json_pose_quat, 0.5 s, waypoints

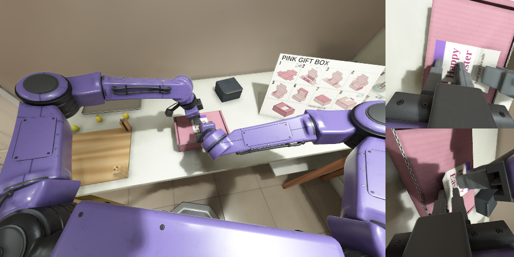R 455 8 102, 67 22 -71, 67 23 70, 12. L 521 37 91, 13 -29 -95, -95 -31 -3, 28. Base. Head 7 56. Camera 117 9 618, 55 7 -83, 12 -99 0
{"right": {"position": [0.455, 0.008, 0.102], "rotation": [0.224, 0.540, 0.751, 0.308], "gripper": 0.012}, "left": {"position": [0.521, 0.037, 0.091], "rotation": [0.080, 0.798, -0.581, 0.138], "gripper": 0.028}, "base": [0.000, 0.000, 0.000], "head": [0.125, 0.984]}

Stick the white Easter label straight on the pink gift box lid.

{"right": {"position": [0.440, -0.043, 0.140], "rotation": [0.178, 0.554, 0.762, 0.284], "gripper": 0.028}, "left": {"position": [0.521, 0.037, 0.082], "rotation": [0.080, 0.798, -0.582, 0.136]}, "base": [0.000, 0.000, -0.001]}
